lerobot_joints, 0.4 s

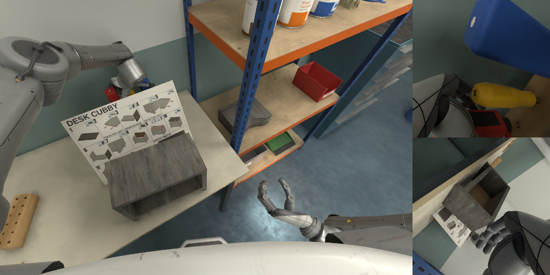R joints 11 67 -88 100 -125 -68 65, 334 -250 953, 98 10 17, -10 100 0, 46, tips 14 20 134, 25 82 135, 7 82 135, -12 82 131. L joints 80 29 -112 40 -112 65 -121, 767 332 954, -27 47 -84, -90 -44 4, 55, tips 13 -15 134, 25 -85 135, 6 -87 135, -11 -86 131. Torso joints 887. Base. Head -5 56. Camera 127 -8 1574, 56 -5 -83, -9 -100 0
{"right_j1.pos": 10.9, "right_j2.pos": 66.8, "right_j3.pos": -87.9, "right_j4.pos": 100.2, "right_j5.pos": -124.6, "right_j6.pos": -68.0, "right_j7.pos": 65.0, "right_grip.pos": 44, "right_thumb_x.pos": 13.5, "right_thumb_y.pos": 19.6, "right_thumb_z.pos": 133.8, "right_index_x.pos": 25.0, "right_index_y.pos": 81.9, "right_index_z.pos": 135.0, "right_middle_x.pos": 6.7, "right_middle_y.pos": 81.9, "right_middle_z.pos": 135.2, "right_ring_x.pos": -11.8, "right_ring_y.pos": 82.1, "right_ring_z.pos": 131.4, "left_j1.pos": 80.2, "left_j2.pos": 29.2, "left_j3.pos": -111.5, "left_j4.pos": 40.2, "left_j5.pos": -112.3, "left_j6.pos": 65.0, "left_j7.pos": -120.5, "left_grip.pos": 53, "left_thumb_x.pos": 12.7, "left_thumb_y.pos": -15.0, "left_thumb_z.pos": 134.0, "left_index_x.pos": 25.2, "left_index_y.pos": -85.4, "left_index_z.pos": 135.4, "left_middle_x.pos": 6.2, "left_middle_y.pos": -86.8, "left_middle_z.pos": 135.3, "left_ring_x.pos": -11.4, "left_ring_y.pos": -86.4, "left_ring_z.pos": 131.5, "t1.pos": 887.3, "forward.pos": 0.0, "left.pos": 0.0, "turn_left.pos": 0.0, "pan.pos": -5.1, "tilt.pos": 55.9}

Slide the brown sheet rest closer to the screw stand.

{"right_j1.pos": 10.9, "right_j2.pos": 66.8, "right_j3.pos": -87.9, "right_j4.pos": 100.2, "right_j5.pos": -124.6, "right_j6.pos": -68.0, "right_j7.pos": 65.0, "right_grip.pos": 45, "right_thumb_x.pos": 13.8, "right_thumb_y.pos": 19.7, "right_thumb_z.pos": 133.8, "right_index_x.pos": 25.0, "right_index_y.pos": 82.0, "right_index_z.pos": 135.0, "right_middle_x.pos": 6.9, "right_middle_y.pos": 81.7, "right_middle_z.pos": 135.1, "right_ring_x.pos": -11.8, "right_ring_y.pos": 82.2, "right_ring_z.pos": 131.5, "left_j1.pos": 84.4, "left_j2.pos": 33.1, "left_j3.pos": -111.6, "left_j4.pos": 46.8, "left_j5.pos": -111.5, "left_j6.pos": 67.8, "left_j7.pos": -120.0, "left_grip.pos": 52, "left_thumb_x.pos": 13.0, "left_thumb_y.pos": -15.0, "left_thumb_z.pos": 134.1, "left_index_x.pos": 25.1, "left_index_y.pos": -85.5, "left_index_z.pos": 135.4, "left_middle_x.pos": 6.0, "left_middle_y.pos": -86.4, "left_middle_z.pos": 135.4, "left_ring_x.pos": -11.6, "left_ring_y.pos": -87.0, "left_ring_z.pos": 131.5, "t1.pos": 887.3, "forward.pos": -0.1, "left.pos": 0.1, "turn_left.pos": 0.0, "pan.pos": -5.1, "tilt.pos": 55.9}
